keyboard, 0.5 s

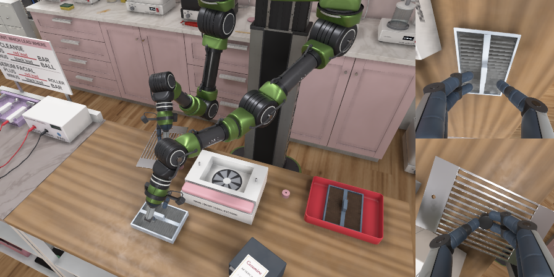R -210 787 821, -18 98 -5, -30 0 96, 15, tips 0 -17 144, 12 16 146, -12 15 145. L -203 818 531, -19 98 8, -39 0 -92, 40, tips 0 29 145, 12 -28 147, -12 -28 147. Base. Camera 887, -3 69 73, 100 5 0

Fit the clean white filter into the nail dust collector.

R> x15 L> f22 w2 e1 j1 x15 thumb 0 -3 0 index 0 3 0 middle 0 3 0
